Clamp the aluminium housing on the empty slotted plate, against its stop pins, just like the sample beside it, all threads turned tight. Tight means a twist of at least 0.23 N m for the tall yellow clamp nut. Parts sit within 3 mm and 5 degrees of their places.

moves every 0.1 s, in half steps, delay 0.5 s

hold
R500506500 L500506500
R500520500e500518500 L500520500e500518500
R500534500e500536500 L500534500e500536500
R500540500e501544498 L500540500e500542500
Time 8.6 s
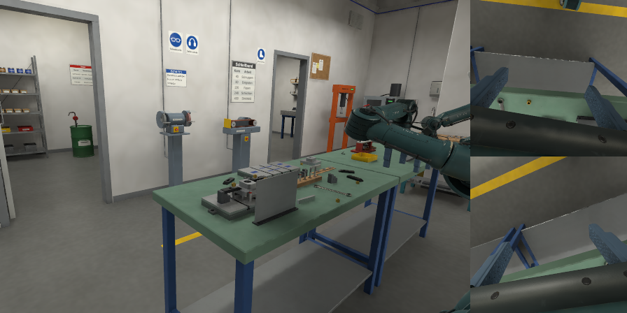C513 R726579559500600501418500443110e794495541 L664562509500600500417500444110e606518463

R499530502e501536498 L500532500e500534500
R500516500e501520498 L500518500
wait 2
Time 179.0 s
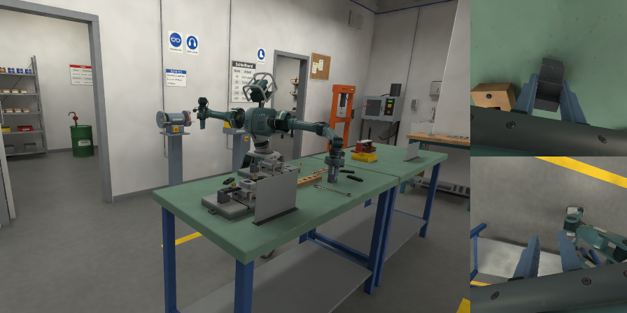C513 R440570794500600500533500594026e435543864 L655618640500600501544501410030e656553714

L442494552499584502500
L443494551499584502500
L443492551500586500500
L440492551498586499500e512500515
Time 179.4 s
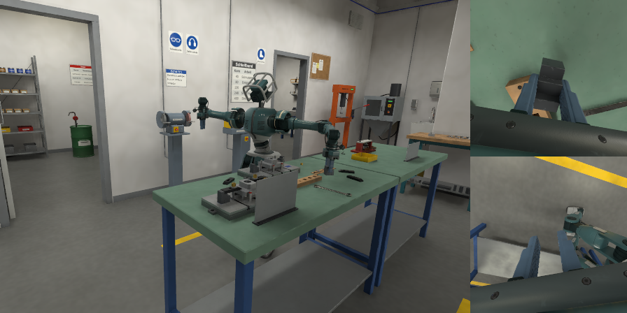C513 R440570794500600500533500594026e435543864 L648608646500600500512500401030e661551719

L440494551498586499500e510502514
L443494551500584500500e508502510
L443492551500584500500e506500506
L442494552500584500500e503500502
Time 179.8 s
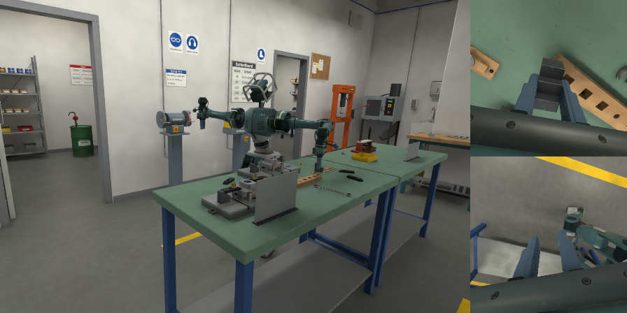C513 R440570794500600500533500594026e435543864 L636607657499600500453500412030e666549726

L443494551500584500500e501500498
L443494551500584500500e499500494
L441492550499584502500e496502492
L441492550499584502500
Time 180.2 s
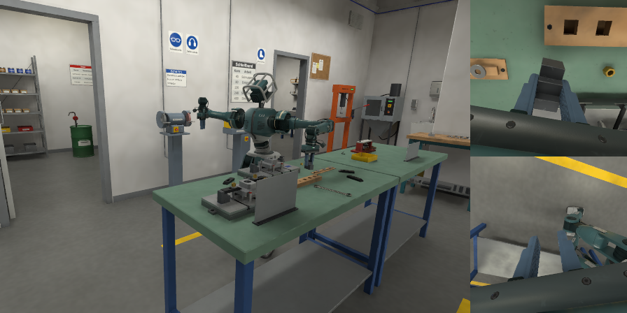C513 R440570794500600500533500594026e435544864 L624606668500600500410500457030e667549729

L445494547498578499500
L458496539498564499500
L470496528500546500500
L484496513502522501500
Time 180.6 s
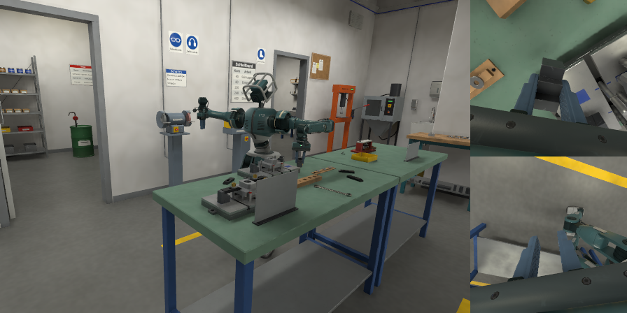C513 R440570794500600500533500594026e435543864 L612606679500600500402500518030e668549729

hold
L500496500500500500500
hold
L500498500
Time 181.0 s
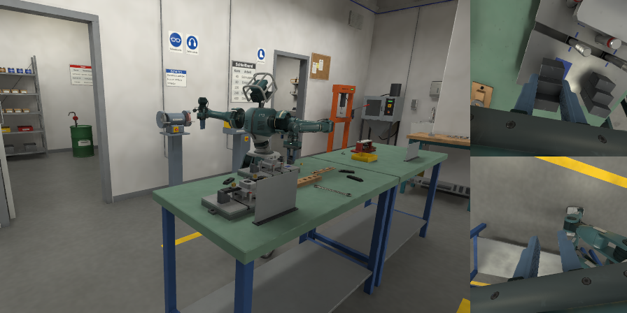C513 R440571794500600500533500594026e435543864 L600605689500600499426500568030e666549726

L502510501
L501524503498500499500
L499526504
L499518502
L499508502
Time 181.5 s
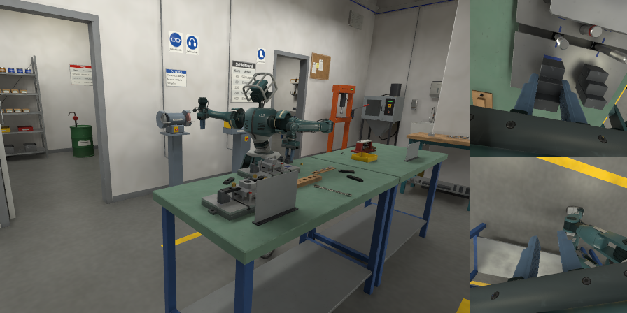C513 R440570794500600500533500594026e435543864 L598605691499600500434499575030e665549725

hold
hold
L500496500
hold
